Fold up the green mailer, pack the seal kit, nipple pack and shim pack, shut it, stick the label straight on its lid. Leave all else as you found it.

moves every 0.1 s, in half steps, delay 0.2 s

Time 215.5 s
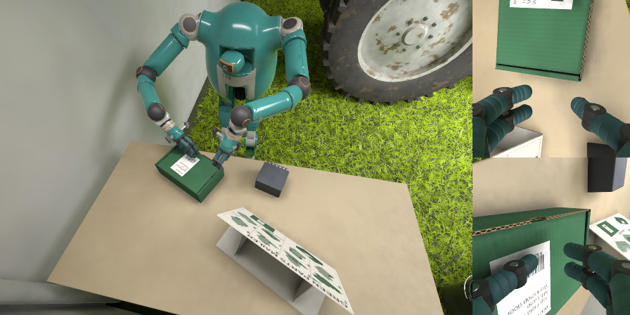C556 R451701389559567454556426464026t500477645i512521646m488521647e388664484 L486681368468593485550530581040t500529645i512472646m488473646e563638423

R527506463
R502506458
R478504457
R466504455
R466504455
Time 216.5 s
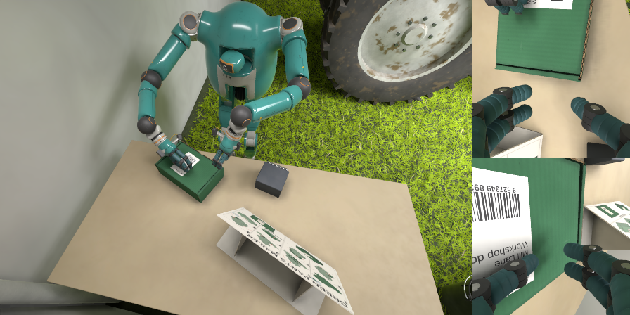C556 R445701369560567455556426464026t500478646i512521646m488521647e399661470 L486681368468593485550530581040t500529645i512472646m488473646e563638423

R450506528
R447506537
R464506540
R498506542t500494501e466506540
R524508546
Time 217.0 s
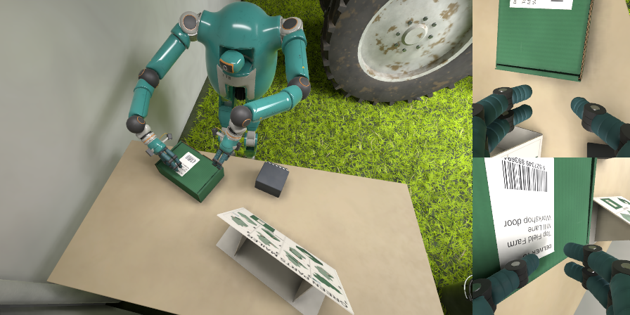C556 R433701372559567455556426464025t500479646i512521646m488521647e396660472 L486681368468593485550530581040t500529645i512472646m488473646e563638423

R532508549
R534508549t500494501
R532508549
R534508549
R532508547
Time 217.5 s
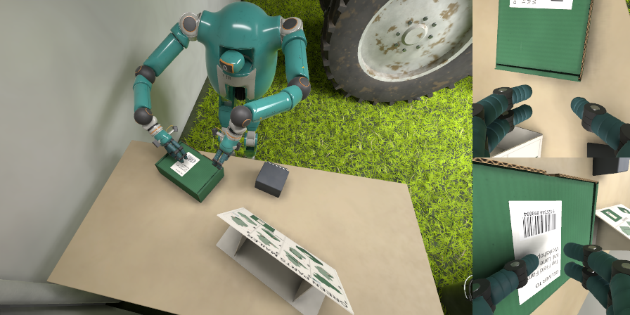C556 R440701384559567454556426464026t500478645i512521646m488521647e389662482 L486682368468593485550530581040t500529645i512472646m488473646e563638423

R525508538
R513508520t500494501
hold
hold
R499478504504500501500t500489502i500505501m500505500
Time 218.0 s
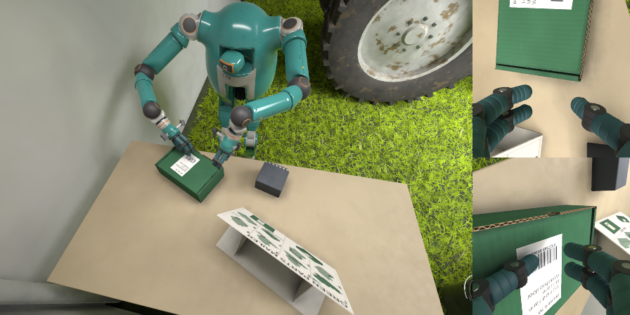C556 R445701392559567454556426464026t500478645i512521646m488521647e385664488 L486682368468593485550530581040t500529645i512472646m488473646e563638423

R497446504509500507500t500478501i500513500m500513500
R488416498516500518500t500481500i500516500m500516500
R478406499526500530500t500492499
R472402498531502536500t500501500
R474406497531502536500t500503500
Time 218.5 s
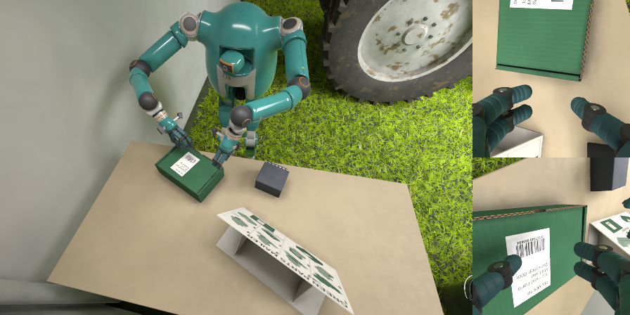C556 R443688392552576461563435458058t500458646i512534647m488534647e384656484 L486681368468593485550530581040t500529645i512472646m488473646e563638423

R484442498519502523500
R494480499507500509500
R498502502
hold
hold
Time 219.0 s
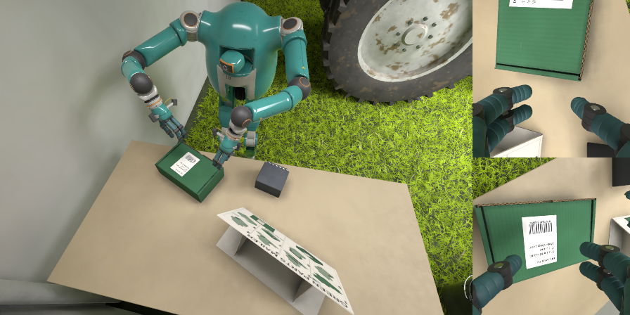C556 R438673392534591476574458448060t500460646i512537647m488538647e387638471 L486682368468594485550530581040t500529645i512472646m488473646e563638423

hold
R502502500
hold
hold
hold
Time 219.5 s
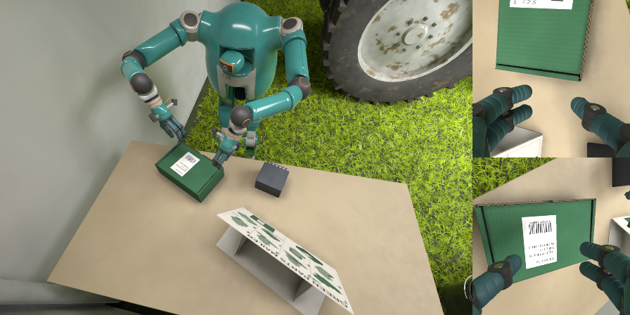C556 R439673392534591475574458448060t500460646i512537647m488538647e387638471 L486682368468593485550530581040t500529645i512472646m488473646e563638423

hold
hold
hold
hold
hold
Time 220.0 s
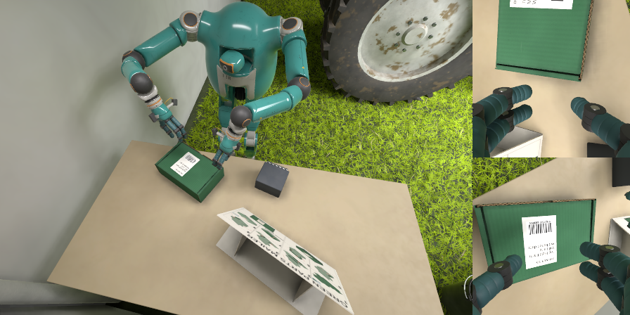C556 R439673392534591475574458448060t500460646i512537647m488538647e387638471 L486682368468593485550530581040t500529645i512472646m488473646e563638423

done
